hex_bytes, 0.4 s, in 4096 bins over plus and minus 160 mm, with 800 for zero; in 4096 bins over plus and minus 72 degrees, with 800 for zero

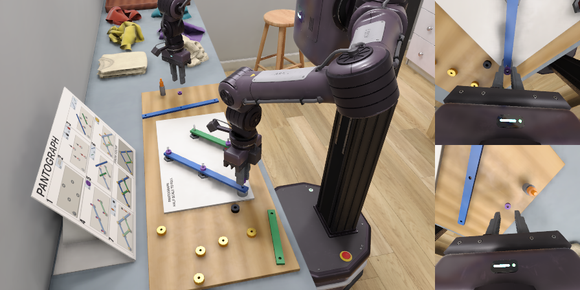R -174 683 1247, 0 100 -1, -78 1 63, 31. L 45 683 693, 0 100 0, 58 0 82, 15. Base. Camera 1541, -2 63 77, 100 3 0

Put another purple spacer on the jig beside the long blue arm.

7F480E87C7FA7FE80EB837FE7FB802800800800FFF800800800
